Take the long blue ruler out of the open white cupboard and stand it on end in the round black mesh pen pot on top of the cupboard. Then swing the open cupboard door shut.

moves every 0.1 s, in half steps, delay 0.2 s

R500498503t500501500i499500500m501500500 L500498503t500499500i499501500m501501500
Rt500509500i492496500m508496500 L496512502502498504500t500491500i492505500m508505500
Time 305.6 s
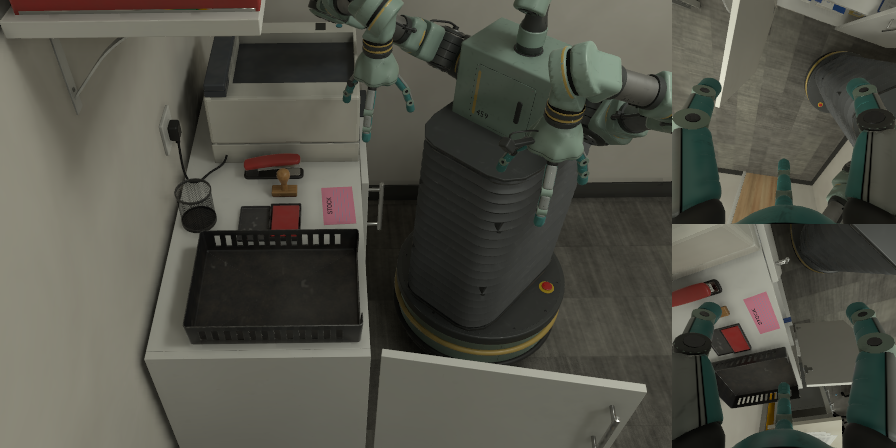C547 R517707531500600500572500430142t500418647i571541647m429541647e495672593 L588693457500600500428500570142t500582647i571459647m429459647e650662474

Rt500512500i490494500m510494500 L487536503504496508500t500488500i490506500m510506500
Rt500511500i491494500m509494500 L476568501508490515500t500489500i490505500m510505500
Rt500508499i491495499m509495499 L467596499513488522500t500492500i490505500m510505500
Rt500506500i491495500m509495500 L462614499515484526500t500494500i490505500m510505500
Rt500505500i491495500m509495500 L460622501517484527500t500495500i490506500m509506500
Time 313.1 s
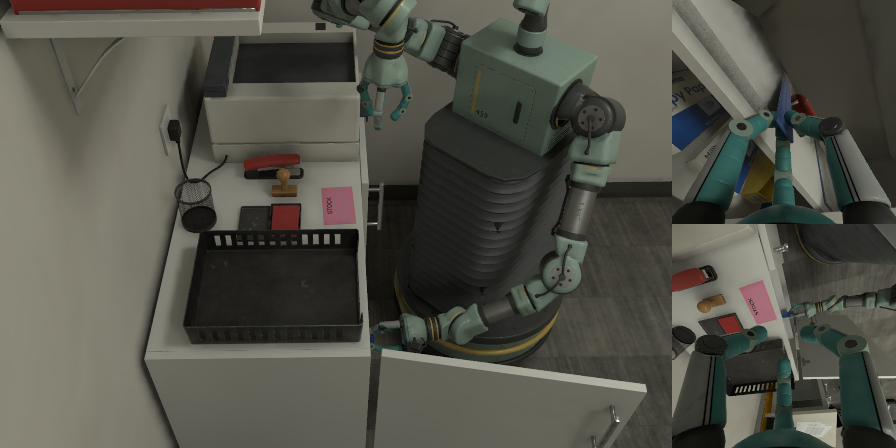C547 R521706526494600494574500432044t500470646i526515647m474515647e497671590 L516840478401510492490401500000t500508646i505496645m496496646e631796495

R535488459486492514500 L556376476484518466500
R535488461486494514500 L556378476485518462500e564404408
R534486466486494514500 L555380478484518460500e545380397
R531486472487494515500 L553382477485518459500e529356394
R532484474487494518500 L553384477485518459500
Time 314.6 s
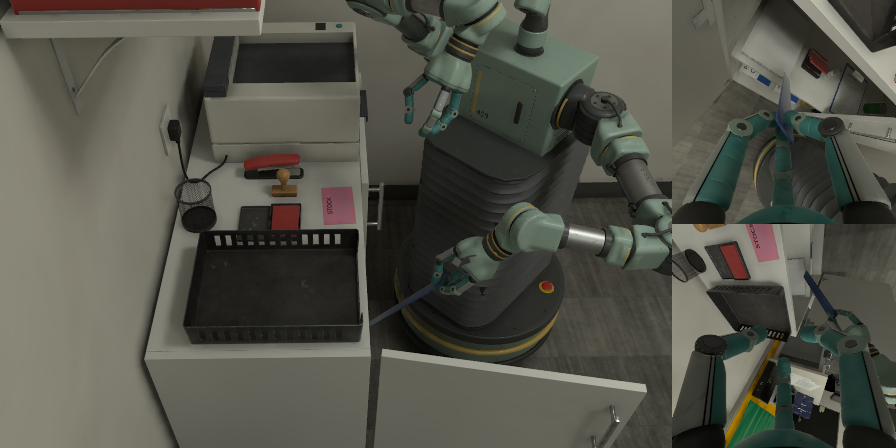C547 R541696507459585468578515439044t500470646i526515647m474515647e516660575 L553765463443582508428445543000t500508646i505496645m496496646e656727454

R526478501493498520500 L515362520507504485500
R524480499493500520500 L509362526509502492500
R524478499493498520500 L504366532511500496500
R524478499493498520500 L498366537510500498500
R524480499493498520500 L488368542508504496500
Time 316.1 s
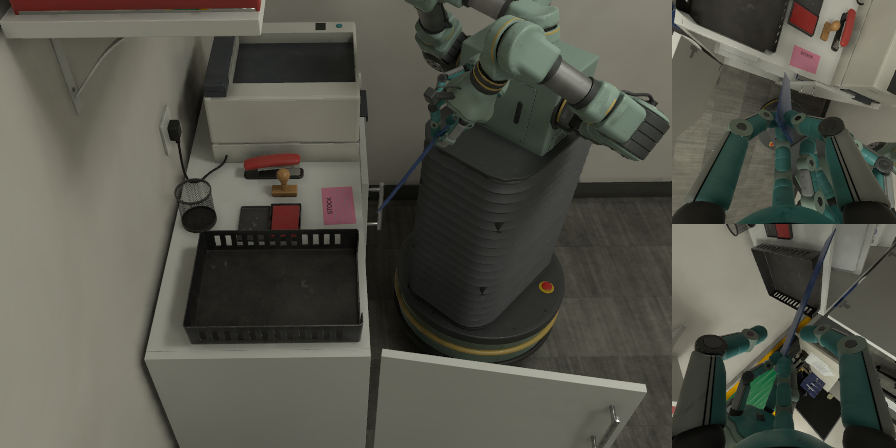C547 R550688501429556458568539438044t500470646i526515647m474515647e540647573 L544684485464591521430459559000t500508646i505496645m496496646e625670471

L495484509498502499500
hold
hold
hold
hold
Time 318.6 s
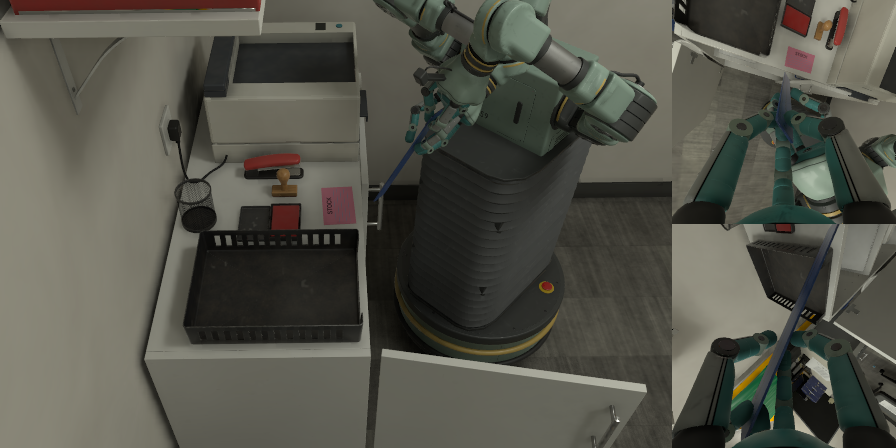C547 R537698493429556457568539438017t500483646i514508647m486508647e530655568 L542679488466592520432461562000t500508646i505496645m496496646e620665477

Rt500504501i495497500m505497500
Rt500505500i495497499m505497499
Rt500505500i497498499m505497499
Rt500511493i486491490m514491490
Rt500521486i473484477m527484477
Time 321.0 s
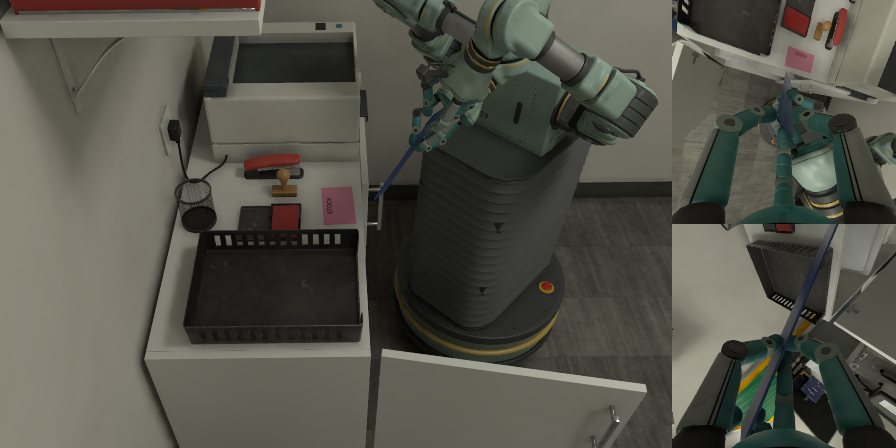C547 R537698494429556458568539438000t500491645i505504645m495504645e530655568 L543676487466592520432461562020t500518647i515491646m484491647e620663478

R412454528491516498500t500527481 L522440492
R378464518490518499500 L515456494
R368472512490518499500 L508468496
R368474512490520499500
R370474512490520499500 L504490501
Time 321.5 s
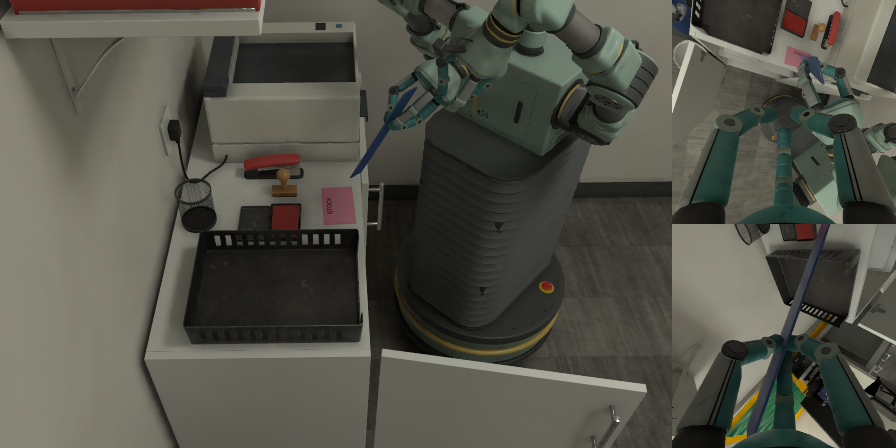C547 R521688499425554462561535429000t500491645i505504645m495504645e524653577 L548664484466592521432461562020t500518647i515491646m484491647e620655486

R372472510490518499500
R370474509490518499500
R367476509490518499500
R369478511490518499500e467524512
R370478509490518499500e474522507
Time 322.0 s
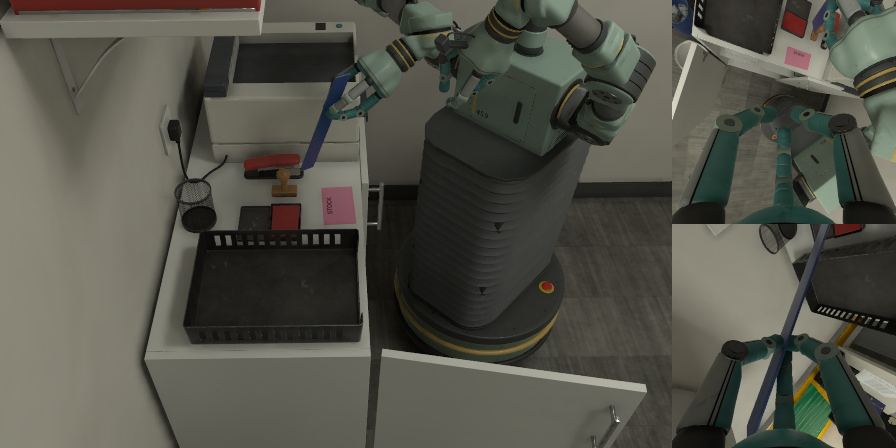C547 R492683501421553469550529419000t500491645i505504645m495504645e513657584 L548662484466592520432461562020t500518647i515491646m484491647e620653488

R370476509490518499500
R370478509490518499500
R370480509490518499500
R370482509490518499500
R370484509492518501500
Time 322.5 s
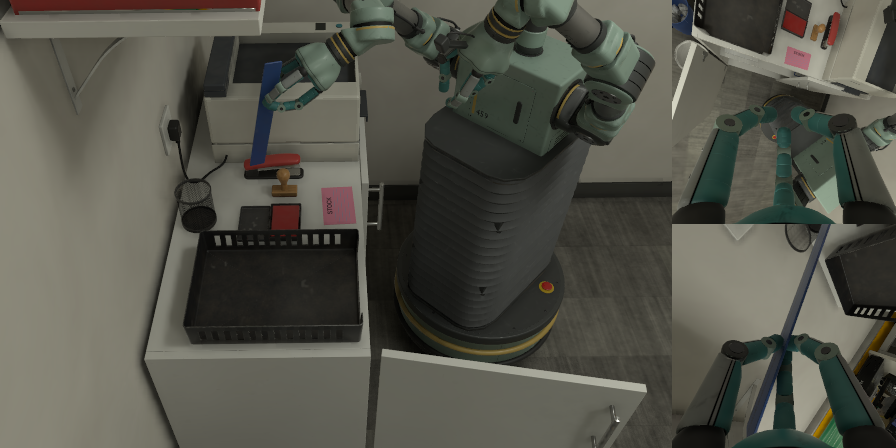C547 R462679503418552477539522410000t500491645i505504645m495504645e507662586 L548662484466592520432461562020t500518647i515491646m484491647e620653488

R371488507492518501500
R377496507492516501500
R401514506492514501500
R430532509
R462542508496504502500
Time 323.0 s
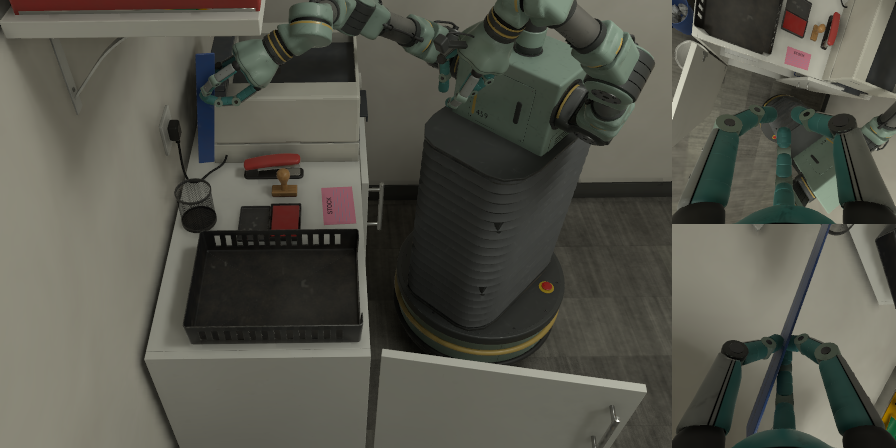C547 R433677505416552485526516405000t500491645i505504645m495504645e505670577 L548662484466592520432461562020t500518647i515491646m484491647e620653488

R484540507e482518506
R497526503e492508504
R503512503
hold
hold
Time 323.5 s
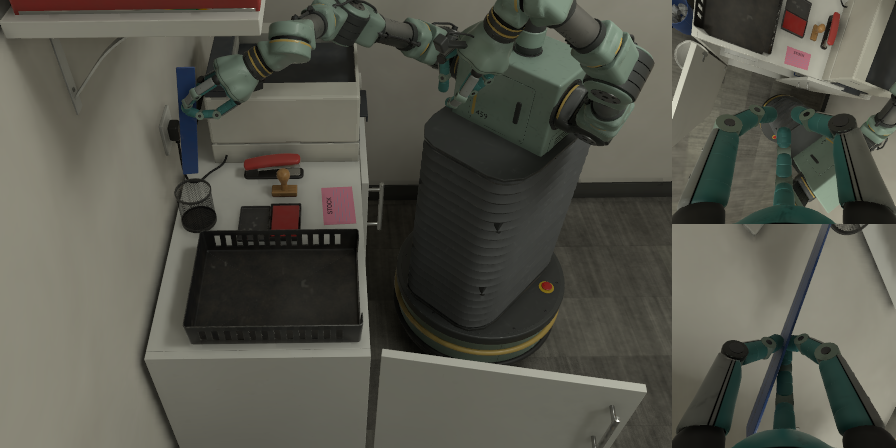C547 R425685506415551487523514404000t500491645i505504645m495504645e502675576 L548662484466592520432461562020t500518647i515491646m484491647e620654488

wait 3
R506496502 L505498504
L506498502
hold
hold
R503498503
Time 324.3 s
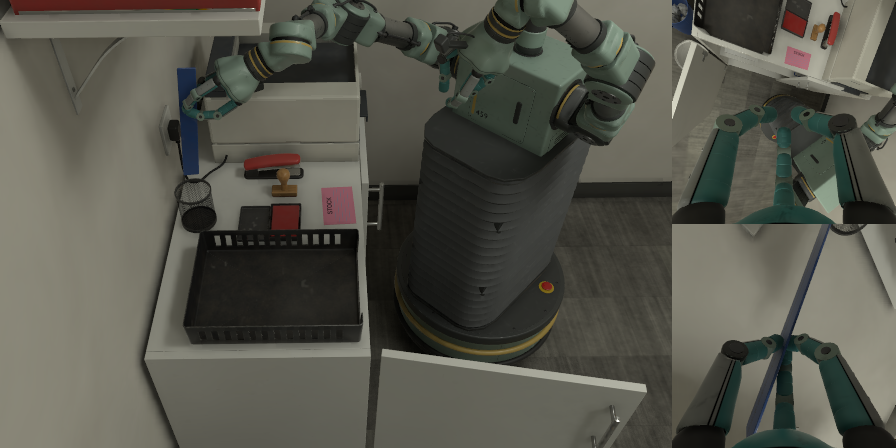C547 R426685506415551487523514404000t500491645i505504645m495504645e502675576 L548662484466592520432461562020t500518647i515491646m484491647e620653488

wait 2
R502520501494500498500
R500544500490500497500
R498570499490500497500
R498578496
R498582496497498500500
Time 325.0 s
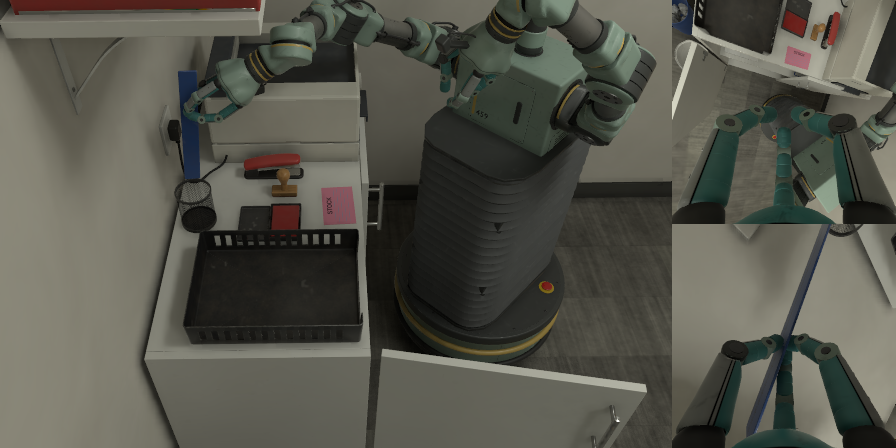C547 R426688505415551485523511403000t500491645i505504645m495504645e500676578 L549662484466592520432461562020t500518647i515491646m484491647e620653488

R500580497
R500570497
R500558500
R500542500
R499532502
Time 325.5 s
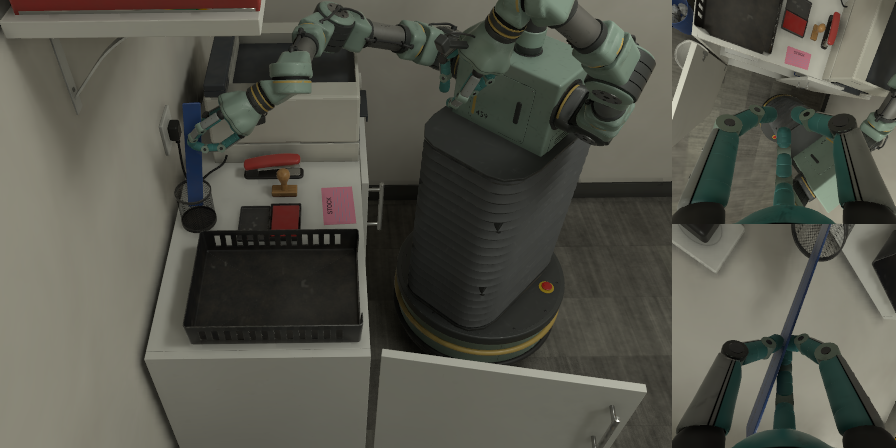C547 R425706504416551483524508403000t500491645i505504645m495504645e493684582 L548662484466592520432461562020t500518647i515491646m484491647e620653488

R499522502
R499516502
R502508501
hold
hold
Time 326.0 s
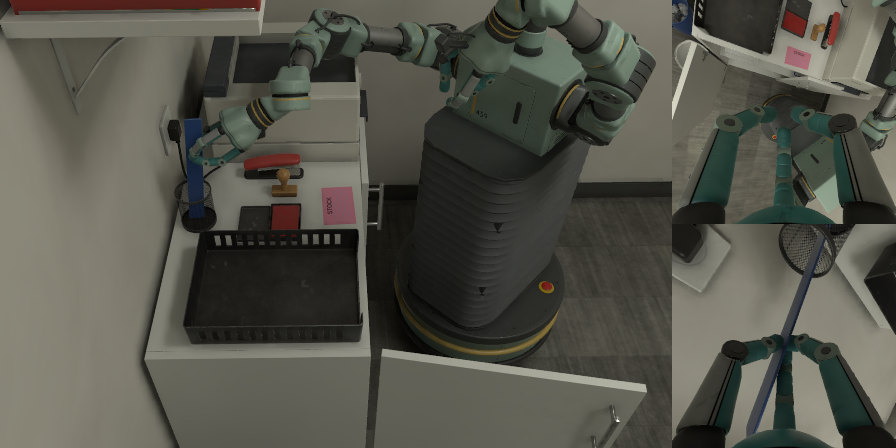C547 R424714504416551483524508403000t500491645i505504645m495504645e491688583 L548662484466592520432461562020t500518647i515491646m484491647e620653488

hold
Rt500514492i481489486m519488486 L516532472496508502500t500495500i496502500m504502500
Rt500500501i499500500m501500500 L527564442492516501500
Rt500499500i501501500m499501500 L539592415490522499500t500495500i496502500m505503500
Rt500498499i502501499m498501499 L542594412488522498500t500495500i496503500m505503500
Rt500497499i503501499m497501499 L540594414487522500500t500497499i497502499m504502498
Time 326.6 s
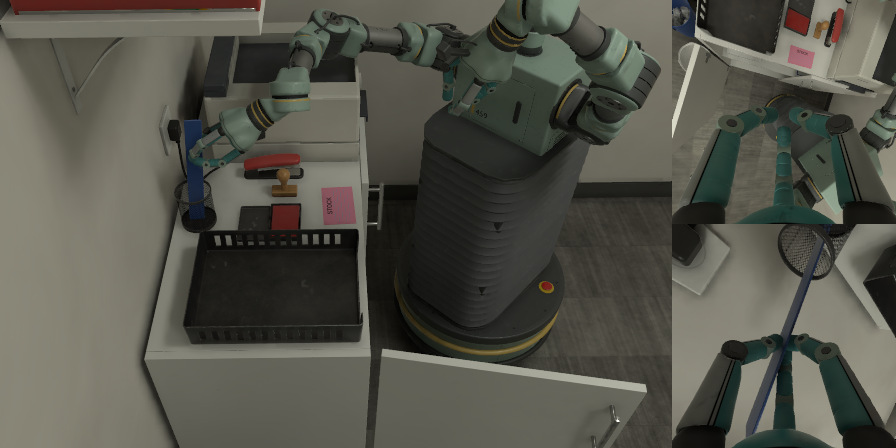C547 R424714504416551483524508403000t500490646i506504646m495504646e491688583 L550667480466592519435462565014t500515647i513492646m486492647e623656483

Rt500492500i508504500m492504500 L539592418487522500500t500488494i485509491m515509491
Rt500482500i515508501m484508501 L539592418489520501500t500497499i496503498m505503498
R502496504t500477501i521512501m478512501 L539592415490518499500t500491495i488507493m512507493
R510492503t500479501i521512501m478512501 L539592413492514501500t500496498i495503497m505503497
R522486505t500488500m485508500 L539592413493512499500t500501501i501499501m499499501
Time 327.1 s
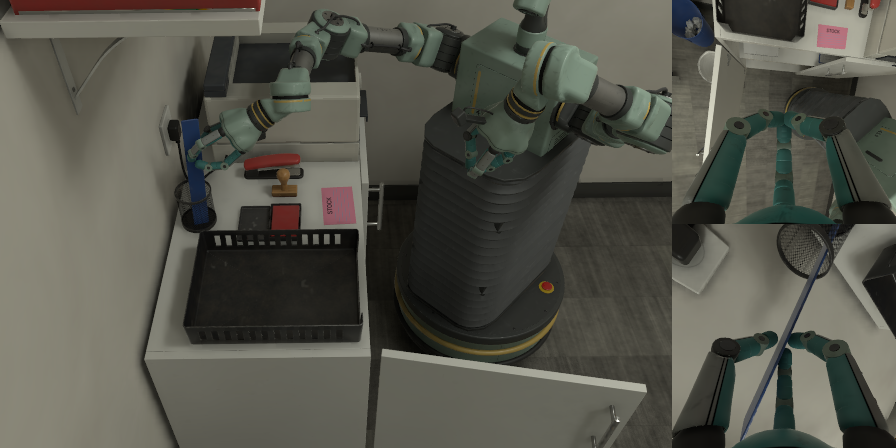C547 R424714504416551483524508403019t500480646i514509646m487509646e491688583 L559688460470594517447469579000t500508645i506496644m494497644e634669470

R538476508t500495500 L540592414494508501500t500500501i499500500m501500500
R550468508 L539592415496504502500t500499500i499500500
R564452511 L539590415497500503500t500501500i501499501m499499501
R572440513 L540590414499496504500
R566422518 L539590413502494504500
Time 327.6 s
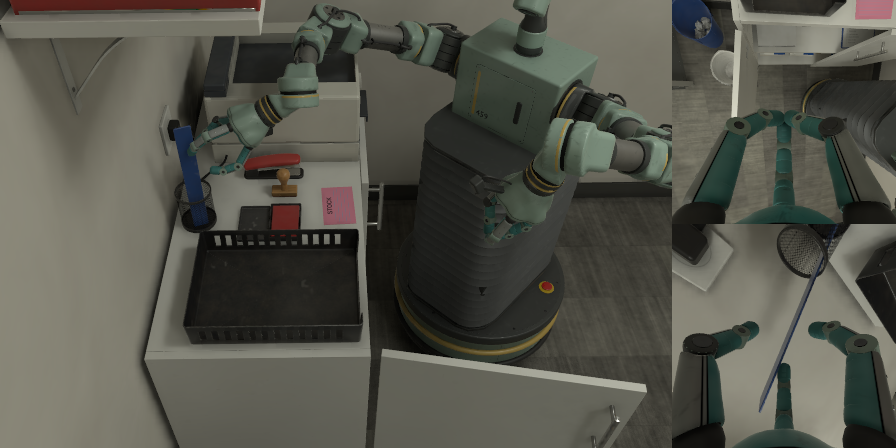C547 R430711504416551483524508403064t500460647i534520647m465520647e492685584 L567709440470594515454472584001t500509646i507496645m493496645e642681462

R552410522 L539590413503490505500
R536400525 L538592414505486504500
R525400526 L539592415506484505500
R518408525 L538594417506484505500
R513422522 L537594419505484507500
